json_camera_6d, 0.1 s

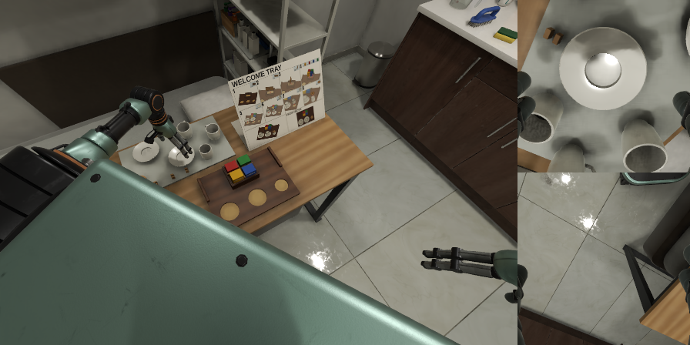R 409 203 415, 0 48 88, -89 -40 22, 126, tips 0 -75 146, 12 74 147, -12 74 147. L -333 -107 852, 0 47 88, -85 -46 25, 119, tips 0 69 146, 12 -68 147, -12 -67 147. Base. Camera 802, 0 -48 -88
{"right": {"position": [0.409, 0.203, 0.415], "rotation": [-0.457, 0.782, -0.424, -0.889, -0.402, 0.218], "gripper": 0.126, "thumb": [0.000, -0.075, 0.146], "index": [0.012, 0.074, 0.147], "middle": [-0.012, 0.074, 0.147]}, "left": {"position": [-0.333, -0.107, 0.852], "rotation": [-0.526, 0.751, -0.399, -0.850, -0.463, 0.250], "gripper": 0.119, "thumb": [0.000, 0.069, 0.146], "index": [0.012, -0.068, 0.147], "middle": [-0.012, -0.067, 0.147]}, "base": [0.000, 0.000, 0.000]}

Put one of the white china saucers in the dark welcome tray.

{"right": {"position": [0.412, 0.202, 0.417], "rotation": [-0.458, 0.781, -0.425, -0.889, -0.403, 0.217], "gripper": 0.126, "thumb": [0.000, -0.075, 0.146], "index": [0.012, 0.074, 0.147], "middle": [-0.012, 0.074, 0.147]}, "left": {"position": [-0.330, -0.108, 0.853], "rotation": [-0.526, 0.750, -0.400, -0.851, -0.463, 0.250], "gripper": 0.119, "thumb": [0.000, 0.068, 0.146], "index": [0.012, -0.068, 0.147], "middle": [-0.012, -0.067, 0.147]}, "base": [0.000, 0.000, 0.000]}
